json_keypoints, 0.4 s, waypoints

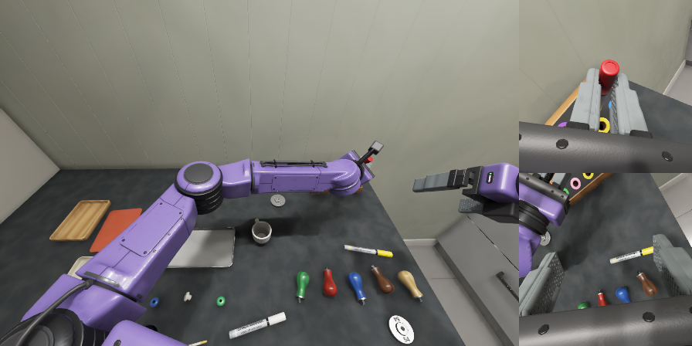R 475 -266 1120, 54 25 -80, 0 -95 -30, 94. L 684 -171 1013, 83 -45 -34, -56 -71 -43, 16. Base. Head 16 43. Camera 129 23 1421, 70 20 -69, 28 -96 0
{"right": {"points": [410.2, -296.0, 1216.9, 474.9, -211.3, 1137.6, 474.4, -320.0, 1103.1]}, "left": {"points": [584.8, -116.8, 1054.1, 673.7, -183.4, 1005.5, 693.8, -158.3, 1020.8]}, "base": [0.0, 0.0, 0.000], "head": [0.285, 0.758]}

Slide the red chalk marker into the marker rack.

{"right": {"points": [409.8, -296.2, 1216.1, 474.6, -211.5, 1136.8, 474.2, -320.2, 1102.4]}, "left": {"points": [618.5, -132.7, 1031.0, 712.0, -201.4, 998.7, 723.4, -187.1, 1007.6]}, "base": [0.1, 0.0, 0.000]}
